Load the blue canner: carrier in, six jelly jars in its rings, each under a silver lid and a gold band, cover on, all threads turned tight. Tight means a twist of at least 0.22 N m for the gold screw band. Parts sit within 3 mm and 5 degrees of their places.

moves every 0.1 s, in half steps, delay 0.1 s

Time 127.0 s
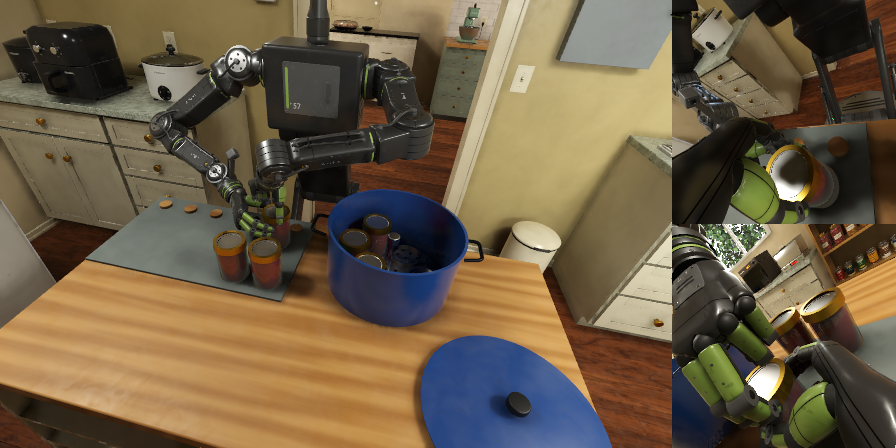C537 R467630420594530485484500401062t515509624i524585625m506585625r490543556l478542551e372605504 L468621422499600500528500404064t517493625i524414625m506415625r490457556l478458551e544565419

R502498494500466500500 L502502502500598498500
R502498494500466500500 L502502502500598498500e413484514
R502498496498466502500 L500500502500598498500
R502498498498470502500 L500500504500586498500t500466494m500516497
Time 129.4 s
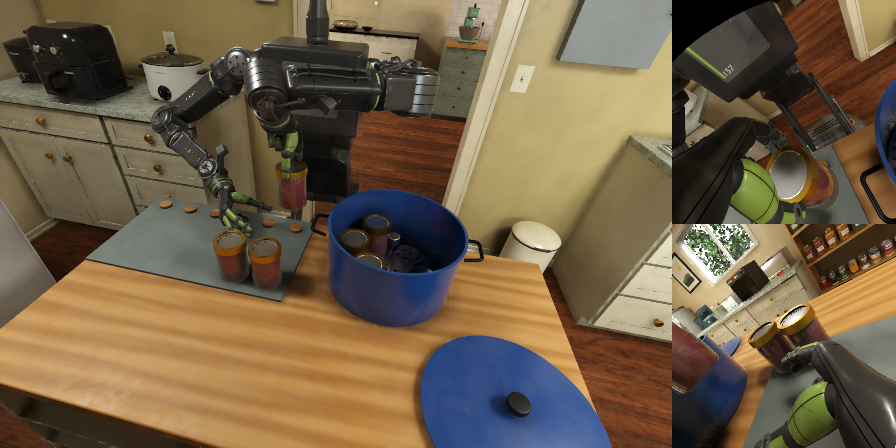C537 R455629421590531470469500405093t515492624i524600626m506600625r490541565l478539558e370603514 L482584416500600499501499400064t513493624i525414625m507414626r490457556l478458551e542544420

R456494469500536498500t500501500e524528522 L606450465502396500500e657482538
R458494465500532500500e523526511 L618474462500398500500t504462493i498519498e658494554
R458494467500532500500e522526505 L622490462500398500500e649506570
R458494467500532500500e524528500 L620494462500398500500t503463493i498518498m501517497e636510581
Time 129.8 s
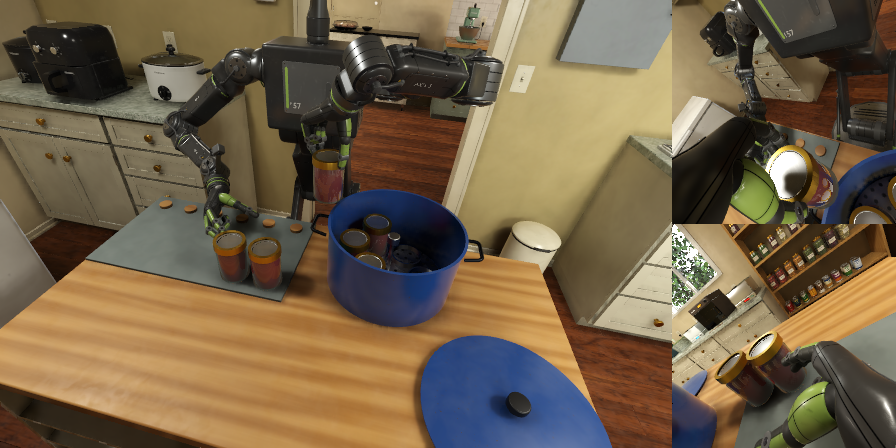C537 R445628413580531448445500416092t515494625i524600626m506600625r490541566l479539559e375609520 L504576408500600500570500429064t515493624i524414625m506414625r490457556l478458551e575539428

R464494464500530500500e527530490 L620496462500396500500t503465494m501516497e620512590
R475498456500528500500e534534476 L620496462500396500500e602516593
R495502448500522500500 L618496462500398500500t503466494i498517498e584518591
R520506447500512500500 L618494460500398500500
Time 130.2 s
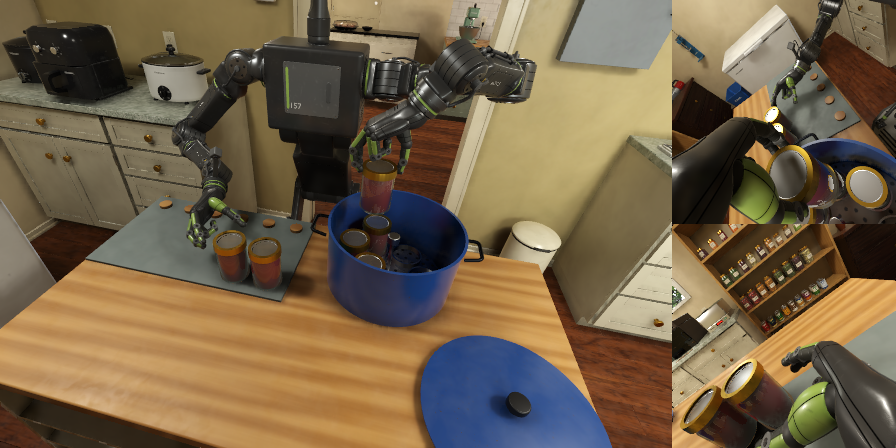C537 R438627403567531432429501430092t515493624i524600626m506600625r490541566l479539559e381616518 L530576399500600500600500498064t515493624i523414625m506414625r490457556l478458551e601542447

R535508452 L614496462500398498500
R537506459 L608496465500398498500t502467495i498516499m500515498
R530502468 L590508472500396498500
R519500479 L561532482500396498500t502468495
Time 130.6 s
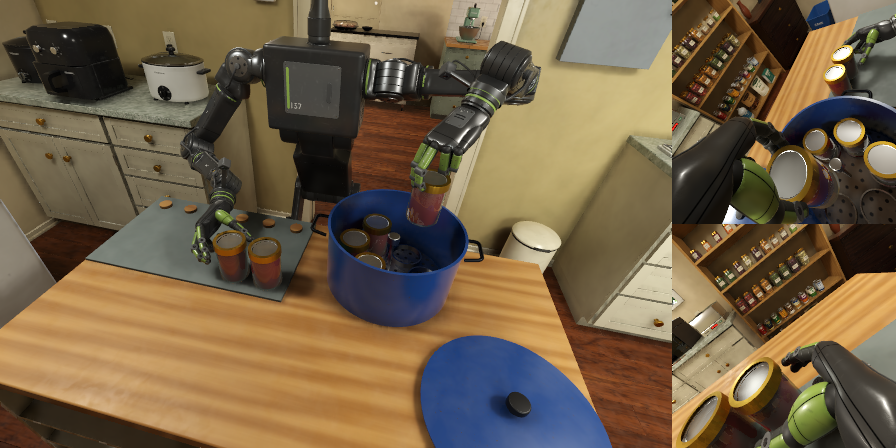C537 R445629393565531430427501432092t515493624i524600626m506600625r490541566l479539559e390622508 L554576391499600500574500568064t515493624i523414625m506414626r490457556l478458551e614547463

R509500489 L532562492500400498500t502467495m500515497
R502498498 L510584497500404498500i499517499m500516497
L498598500500412496500e493500480
L496608500498428496500e486498467
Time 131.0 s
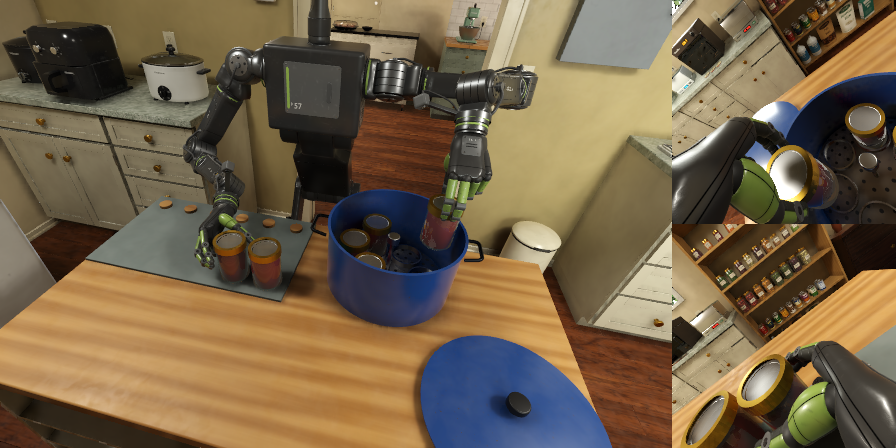C537 R447629390565531430427500432092t515493624i524600626m506600625r490541566l479539559e393624504 L561591389499600500510500600064t516493624i524413625m506414626r490457556l478458551e617552469

L496604502498446498500e484500465
R500498502 L498580504500470500500t502466494e488506475
L498546504
L498518504
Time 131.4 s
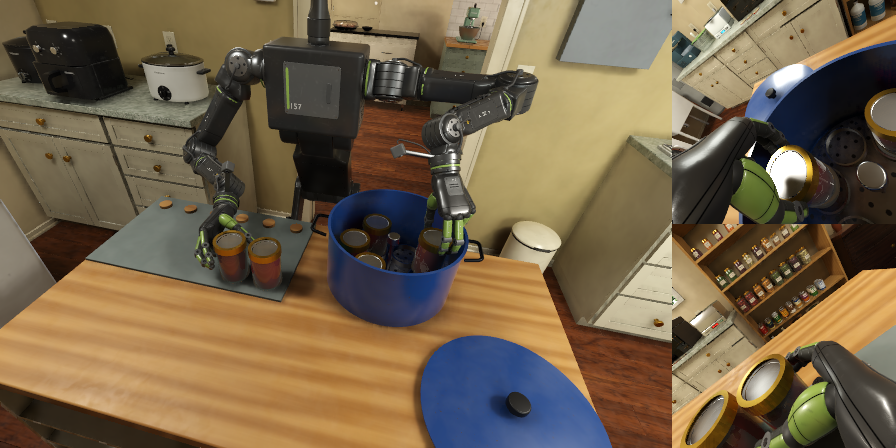C537 R447630390565531430427501432092t515493624i524600626m506600625r490541566l479539559e393624504 L561612388499600500477500597064t516493624i524413625m506414626r490457556l478458551e614552463

hold
L498494502500500498500
hold
hold
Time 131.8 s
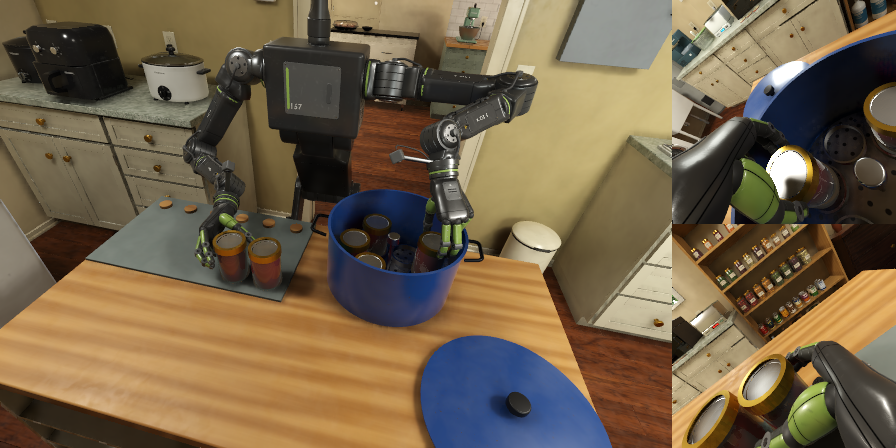C537 R447629390565531430427501432092t515493624i524600626m506600625r490541566l479539559e393624504 L561613389500600500477500597064t516493624i524413625m506414626r490457556l478458551e614553462

L498494502
hold
L496492502
hold
L496492502
hold
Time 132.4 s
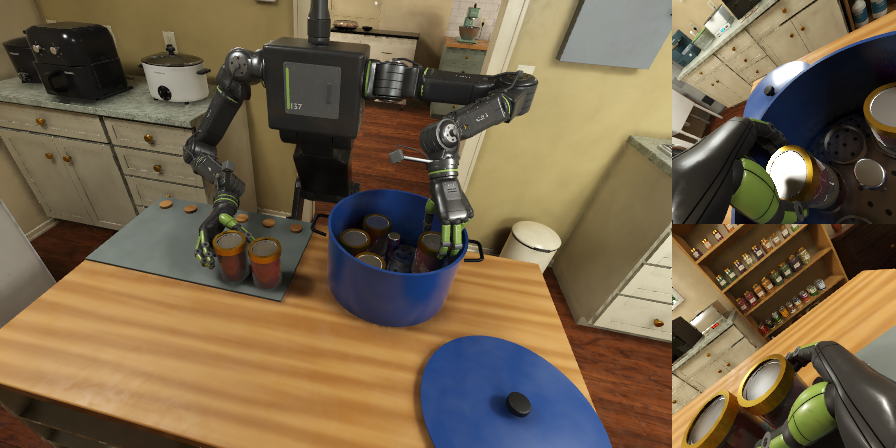C537 R447629390565531430427501432092t515493624i524600626m506600625r490541566l479539559e393624504 L561613388500600500477500597064t516493624i524413625m506414626r490457556l478458551e613553462

hold
hold
hold
hold
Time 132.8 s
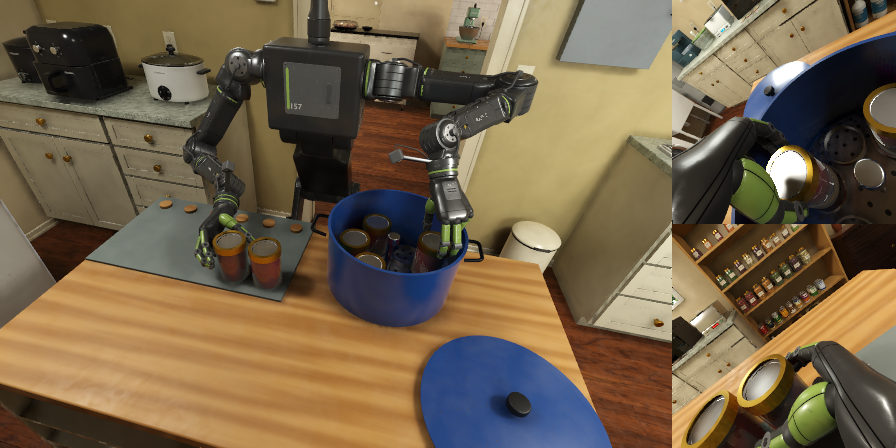C537 R447629390565531430427501432092t515493624i524600626m506600625r490541566l479539559e393624504 L560613388500600500477500597064t516493624i524413625m506414626r490457556l478458551e613553462

R494498504t500512500i500489500m500488500 L498506506498500498500
R492498505 L497516508
R494498504t500510499i500490499m500488500 L497520508
Rt500510499i500490499m500489500 L498516504
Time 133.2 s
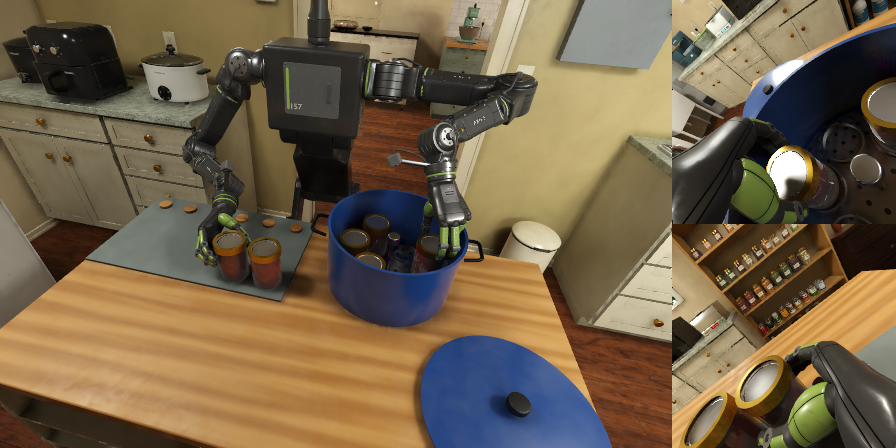C537 R446629391565531430427500432071t515504625i524590626m506590625r490541566l479539559e392624505 L560616389501600499477501597064t516493624i524413625m506414626r490457556l478458551e613553462

Rt500504500i500499500m500498500 L498514502498500500500
Rt501516500i499494501m500493499r500500498l500500499 L498512502
Rt502532496i499487500m500486497r500500497l501500497 L498510504
Rt503540492i499481499m500480496 L500506502
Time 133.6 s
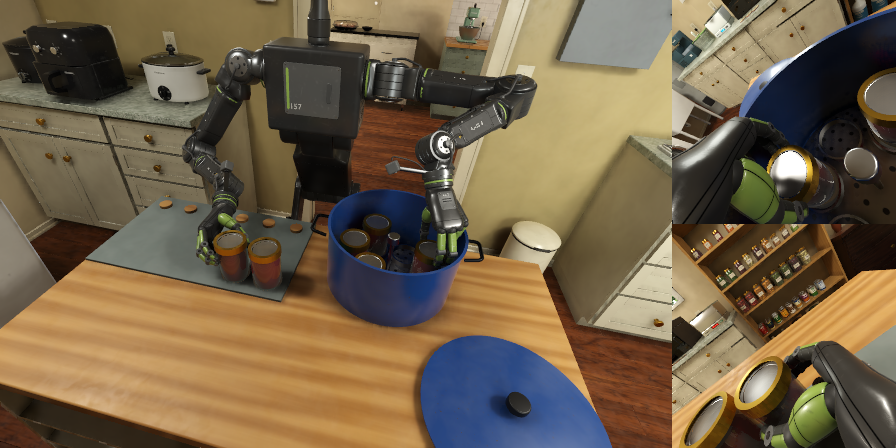C537 R446629391565531430427501432063t515509625i523586626m506586625r490541565l478539558e392624505 L560620389501600499477501597064t516493624i524413625m506414626r490457556l478458551e613554461

Ri499481498r500500497l501501497
Rt503542489i498477497m500477495r500500497 L498496502
Rl500500498
Rr500500497l500500498
R498496502t503540490i499479497m499478495l500500498 L498498502t501474497i498513499m501512498
R498486506t502536492i499481498m499480496r500501497l500501498 L498498502500498500500t500491500i499505500m500504500
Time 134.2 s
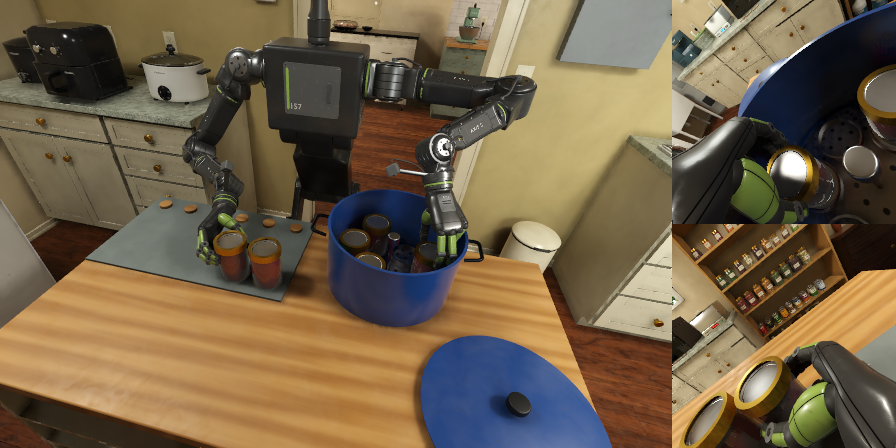C537 R446629391565531430427501432061t515510625i523586626m506586625r490541560l479540554e392624505 L560621389501600499477502597064t516493624i524413625m506414626r490457556l478458551e613555461

R499474512t502532494i499484499m500483497e490490499 L498498504500496500500t500501500i500499500m500499500
R504470532498500500500t503528496i499486499m500485498l500501499e489490513 L498496504500496498500t500503500i500497500m500497500
R512478555t504525496i499488499m500486498r499501498l500501499e492498533 L498490504t501504500i500495500m500495500
R519488577500504500500t504523497m500486498e501510552 L498472504t500511500i500489500m500489500r500502504l501502502
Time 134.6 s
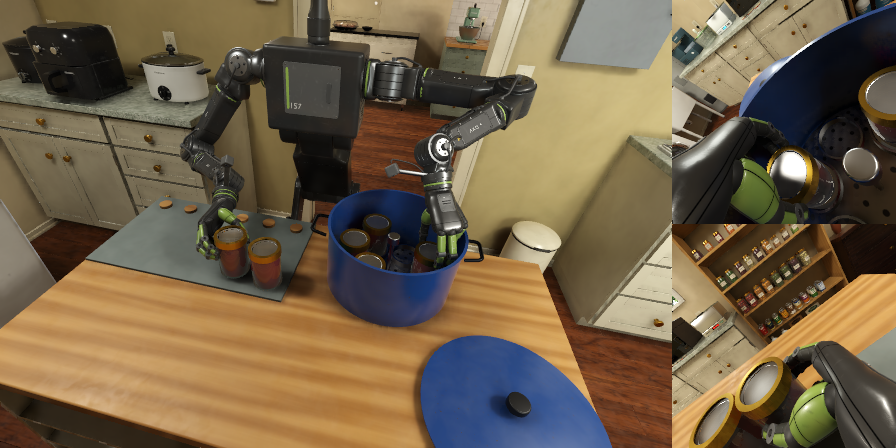C537 R447626393564531430426500432061t513510625i524585626m506586625r490541557l479541552e391622506 L560621389501600499475501597069t515495624i524412625m506412626r490457556l478458551e613554460

R524490585498508500500t504525497r500501499e518518561 L500450504t500507500i500494500m500493500r500501503l501503503
R535494580498520500500t505532495i499484499m500483497e558536560 L498416504500500502500t500503500i500498500m500497500r500502507l500502506
R545498567500534500500t505536492i499483498m500482496e602554553 L492392505t500498500i500502500r500500504
R554498553500548500500t505540491i499481498m500480496e643560539 L471400510500494500500r500500504l500500503
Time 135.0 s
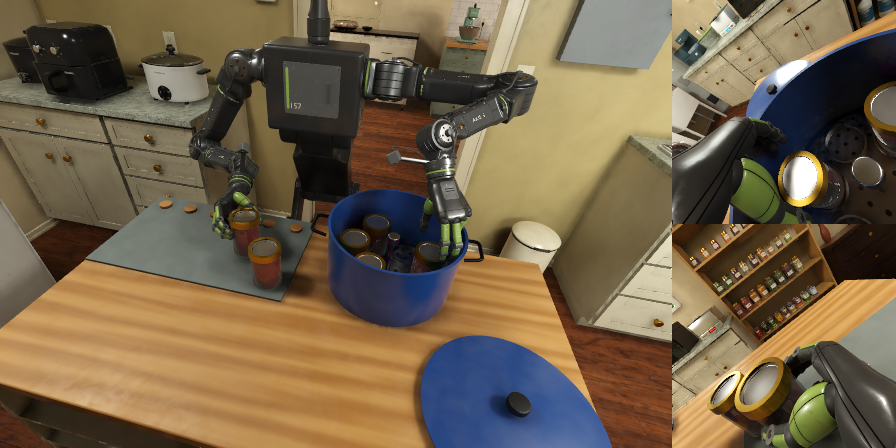C537 R452625410559531425422500438062t514509625i523585626m506585625r490542556l478542551e396627518 L560611389501600498475502597085t515504625i524404626m506404626r490459560l479461555e614552462

R557500540500554500500t505541490m500479495e666550525 L441426520500486500500r500500502l501500502
R558498532500556498500t506540491e671532513 L406460530500478500500r500500502
R556500528500554498500t505538491m500480496e657512504 L380484538500474498500l500500502
R544504523498542500500t505535492i499483498m499482496e612500495 L369496543502472498500r500501501l500500501
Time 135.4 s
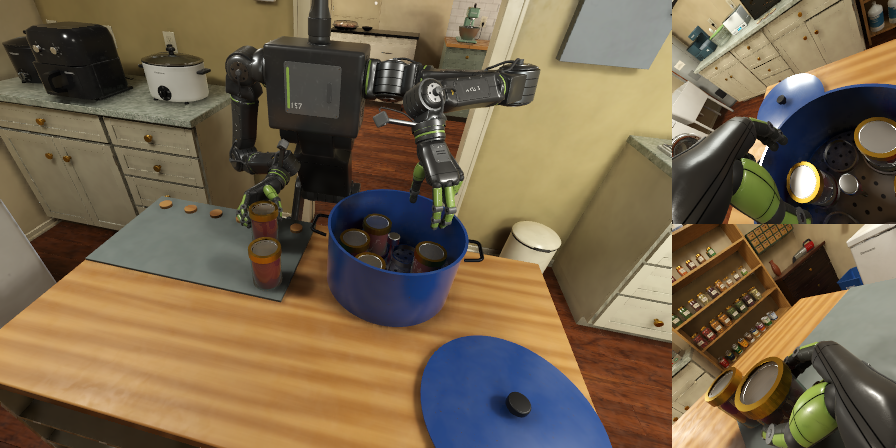C537 R463626419527532409404500471061t514509625i523585626m506585625r490543556l478542551e428637525 L549595393500600498466502594083t515502625i524405626m506404626r490459564l479461558e608545454

R529512516498528500500t505532494i499485499m499484497e559498484 L367498545500470500500r500501501
R513518509500514500500t504529495i499487499m500485497e515500481 L367498545500470502500r500501501e364460413
R504516504t504527496i499488499m500486498e493500484 L367496545500470502500e347438436
R500508502t503525497m500487498e489500493 L369496545500470502500e333418463
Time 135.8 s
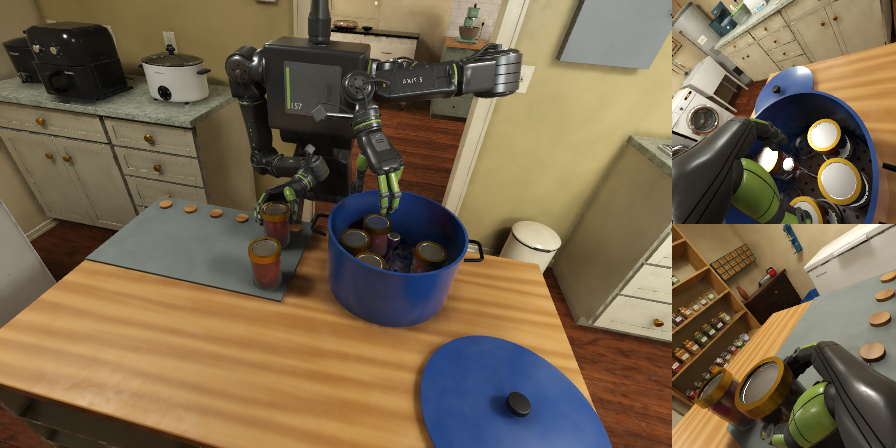C537 R469628422506531405400500494062t515509624i523585626m505585625r490543556l478542551e443637522 L522595402501600499446501584083t515502625i524405626m506404626r490460566l479461559e582535433

Re496502498 L371498547498470500500e336448475
Rt502525497i500489499m500488498 L373508547498470500500
Rt502529495i499487499m500486497 L375524546500470502500
Rt502536493i499484499m500484497 L379542544500470502500
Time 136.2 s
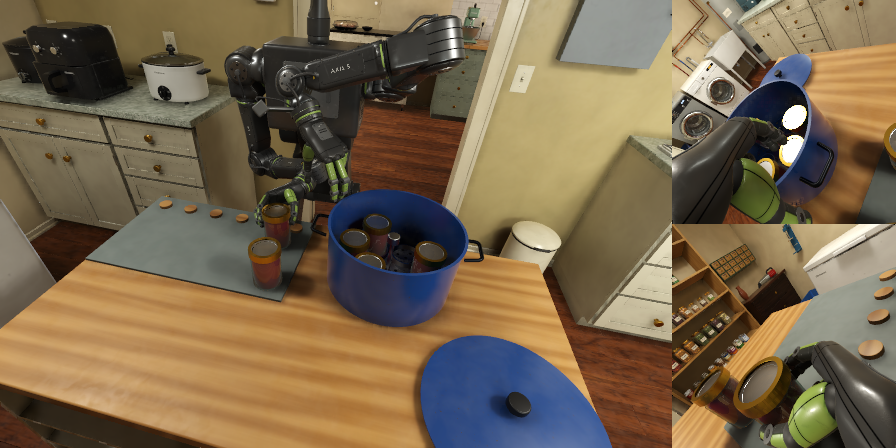C537 R469629422506531405400500494062t516508625i523585625m506585625r490543556l478542551e442637521 L494596412501600499429502570083t515502625i524405626m506404626r490460566l479461559e547525426

Rt502539491i499483498m500482496 L389558544500472502500e372560499
Ri499482498 L416572536500478502500e407594492
R498500504 L447582524500484502500e447614487
Rt501536492i499483498 L479572511e477600489
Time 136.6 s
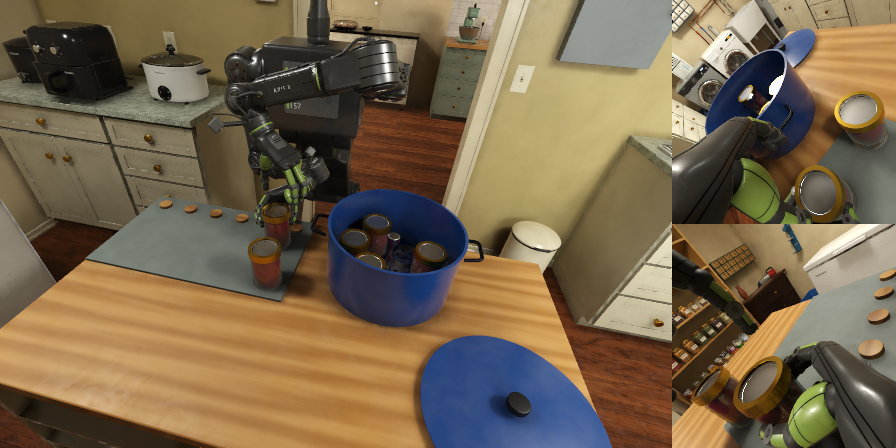C537 R469630422506531405400500494061t517509624i524585625m506584625r490543556l478542551e442637521 L471608421501600500416501554083t515502625i524405626m506404626r490460566l479461559e520538425

Rt501533494i499485499m500484497 L496552504e494568494
Rt500530495i499487499m499486498 L502524502e504538496
Rt500527496i499488499m499488498 Le504514498
Rt500525497i499489499m499489498
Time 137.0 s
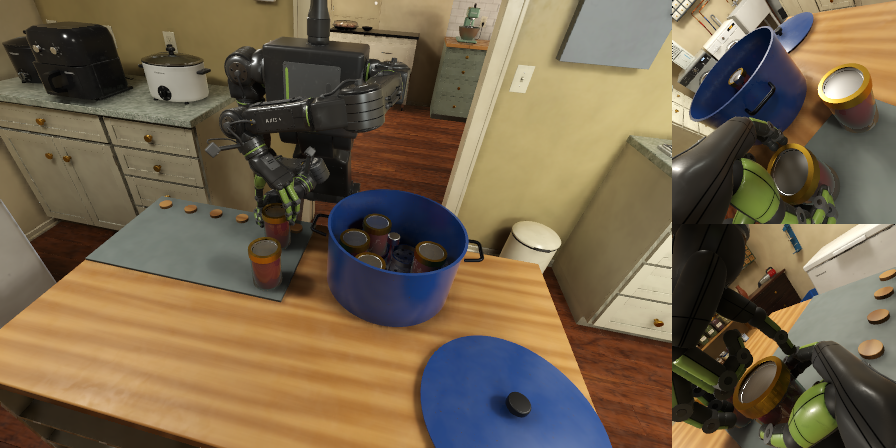C537 R469630422506531405400500494061t516508624i524585625m507585625r490543556l478542551e442637521 L468620422500600500414500551083t515502625i524405626m506404626r490460566l479461559e517554423

R498500502t500524497i499490499
Rt500524497
Rt500529496i499489499m500488498
Rt501534494i499486499m500486498 L502500500
Rt501537493i498485499m500484497 L502502500
Rm499484497
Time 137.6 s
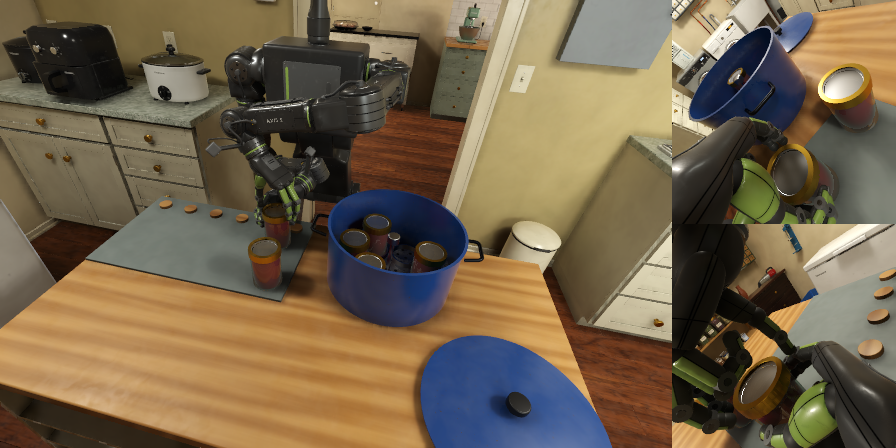C537 R469630422506531405400500494062t516508624i524584625m507584625r490543556l478542551e442637521 L468620422500600500414500551083t515502624i524405626m506404626r490460566l479461559e518554423

Lt499499500
Rt501536493
Rt501535493
Rt500534494i499485499m500485498 Lt500488500i500511500m501511500
L502502500m501511499e498508500
R500498502t500532495i499486499 Lt500489500i500511500m500511500e504514498
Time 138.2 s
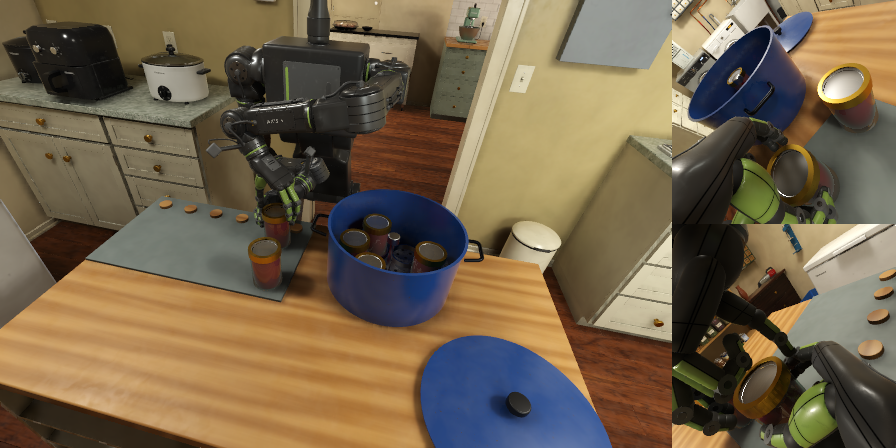C537 R469630422506531405400500494061t516508624i524585625m506584625r490543556l478542551e442637521 L468620422500600500414500551077t515499625i524408626m506407626r490460566l479461559e518555423

Re498498500 Lt501495500i500501500m500500499
Lt502478499i499508500m500507499r500500498l500499498
Lt503462494i499516499m500515497r500500497l501500497
R500498502500496500500 L502498502500510498500t503459492i498519499m499517497r500500497l501499497
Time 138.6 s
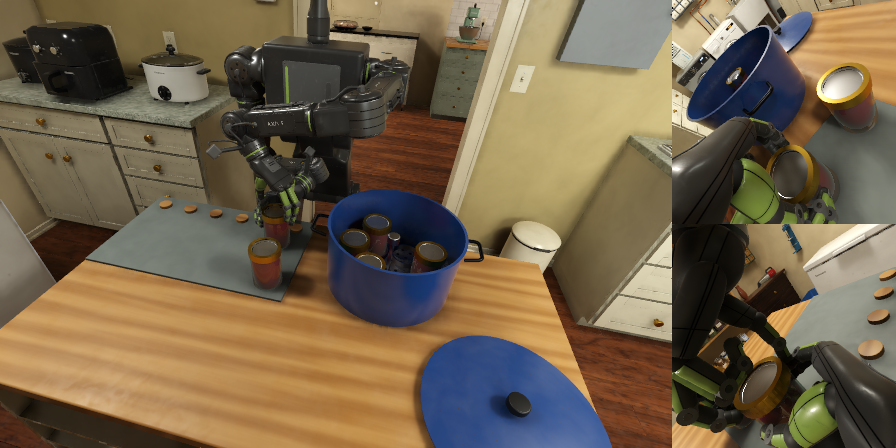C537 R469630422506531405400500494062t516509624i524585626m507585626r490543556l478542551e442637521 L468621421500600500414500551066t515494624i524413626m506413625r490460565l478461559e518557423

R498498502500490500500 L502500502500528498500t504457490i498523497m499521495r500500497l501499497
R496498502500480500500 L502500502500554500500i498524497r500500497e525510490
R494498502498472500500 L502502502500578500500t503458490r500500497l500500498
R494498500498468500500t501533494 L502502500500592500500r500500497l500500498
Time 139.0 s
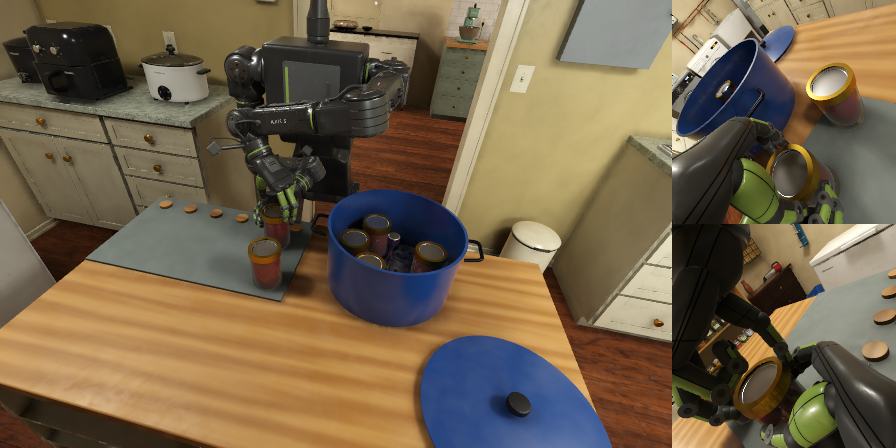C537 R468630422513531406401500486062t516509625i524585626m507585626r490543556l478542551e437637522 L468621422500600500427500568063t515492625i523413625m505414625r490460561l479460555e521557422

R496498500500466500500 L500502500500596498500
R496498500500466500500 L500502500500598498500t502460492i499521498m501519497r500499498l500499498
R496498500500466500500 L500502500500598500500t502462492i499520498m501518497r500499498l500499498
R496498498498466500500e419482493 L500504500500598500500t502468495i499517499m501515498e584474498
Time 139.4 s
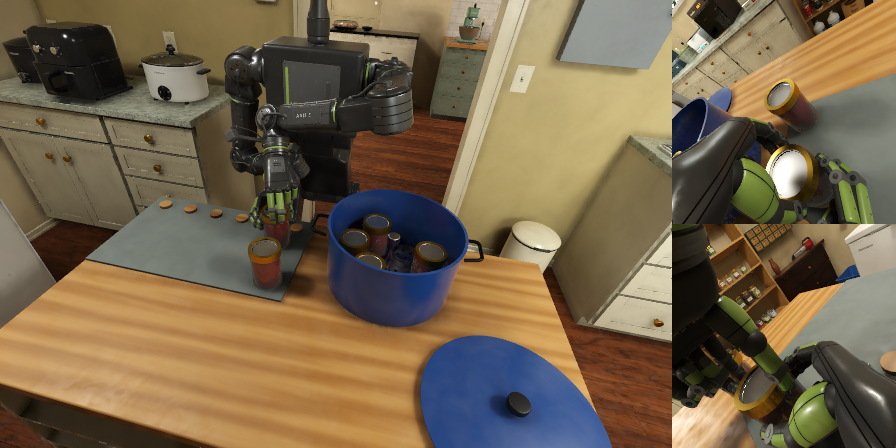C537 R468630422535531412407500463061t516509625i524585626m506585626r490543556l478542551e423636524 L468621422500600500487500599064t515492625i524413625m506414625r490460558l479459553e534553419

R498498498498466500500 L500504500500598500500t502469495m500514498r499499499l500499499
R498498498500464500500 L500504502502598498500
R498498498500464500500 L500504502502598500500t503468495m500515498r500499499e577482513
R498498498500466498500 L500504502502594500500t503466494i498518498r500498499
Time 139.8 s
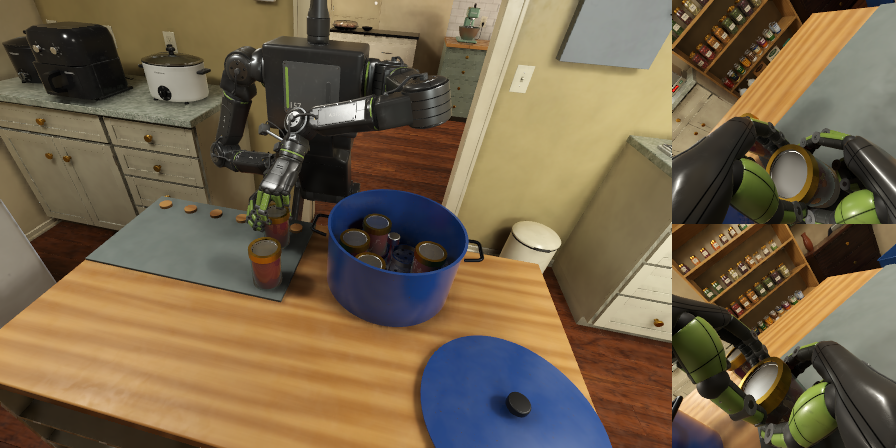C537 R467630421555531423419500442061t516509624i524585626m506585626r490543556l478542551e406632523 L468621422500600500556500583064t514493624i524414625m506414625r490459557l478458551e552548420

R500498498500470498500t500531495 L502504502502586500500
R500498496498472500500 L502504502502578500500e513458511
R500498496498476500500 L502504502502566500500
R500498498500482500500 L500504500502554500500
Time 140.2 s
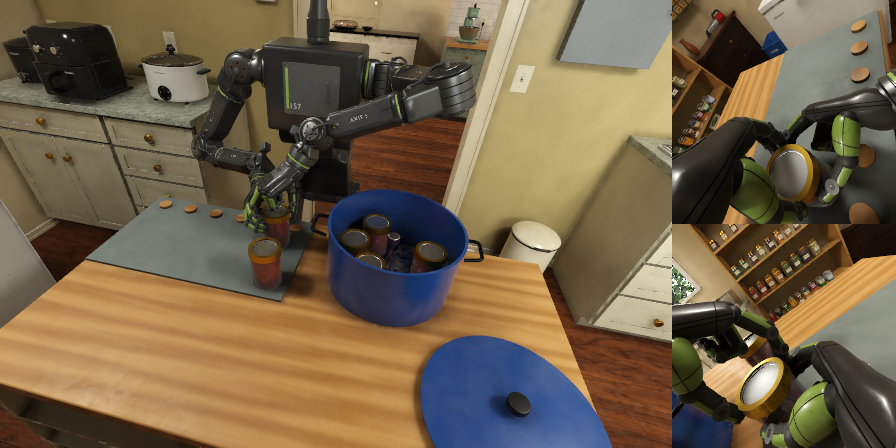C537 R467630421571531437434500425062t515509624i524585626m506585626r490543556l478542551e393625519 L468621422500600499594500533064t514492624i523414625m506414625r490457556l478458551e561541423

R500498498500484500500t501532494 L500504500502546500500e498506498
R500498498500482500500 L500504502502546498500t502468495i499517499e517556491
R502498496498480500500t501533494i499484499m500483497 L500504504502554498500e521600487
R502498496498478500500 L502504504504564498500e513616489
